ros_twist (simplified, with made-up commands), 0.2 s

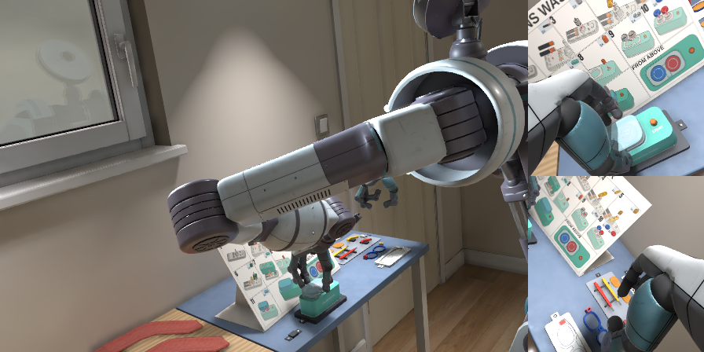R 504 -281 180, 0 0 -100, 86 50 0, 21, tips 24 29 133, 25 86 135, 9 54 92. L 485 111 88, 0 -1 -100, -100 -2 0, 55, tips 22 -19 153, 34 -94 155, 9 -94 155. Base. Camera -361 1078 740, 69 -68 -24, -72 -68 -14

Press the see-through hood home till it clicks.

right_twist: {linear: {x: 0.000, y: 0.000, z: 0.000}, angular: {x: 0.00, y: 0.00, z: 0.00}}
right_gripper: {position: 0.020}
right_thumb: {thumb_x: 0.000, thumb_y: 0.000, thumb_z: 0.000}
right_index: {index_x: 0.000, index_y: 0.000, index_z: 0.000}
right_middle: {middle_x: 0.000, middle_y: 0.000, middle_z: 0.000}
left_twist: {linear: {x: 0.000, y: 0.000, z: 0.000}, angular: {x: 0.00, y: 0.00, z: 0.00}}
left_gripper: {position: 0.061}
left_thumb: {thumb_x: 0.000, thumb_y: -0.013, thumb_z: 0.000}
left_index: {index_x: 0.000, index_y: 0.000, index_z: 0.000}
left_middle: {middle_x: 0.000, middle_y: 0.000, middle_z: 0.000}
cmd_vel: {linear: {x: 0.000, y: 0.000}, angular: {z: 0.00}}
